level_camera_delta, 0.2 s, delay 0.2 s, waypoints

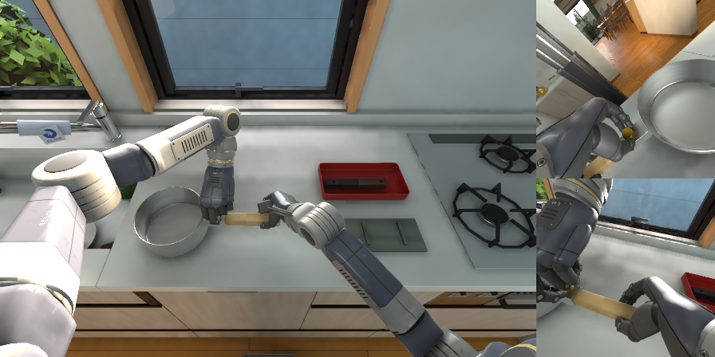R -10 609 366, -48 87 2, 3 -1 100, 23, tips 15 28 124, 24 66 125, 7 66 125, -10 43 56, -22 42 51. L -134 582 369, -1 100 -1, 13 1 99, 16, tips 15 -31 124, 23 -62 125, 5 -62 125, -10 -43 56, -22 -41 51. Base. Camera 671, 0 77 64, 100 0 0

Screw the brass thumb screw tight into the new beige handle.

R500500500500499501486t502521493i500491497m499490496r500500500l500500500 L500500500501441500505t500503500i500496500m500497500r501501500l500500500 B500500500
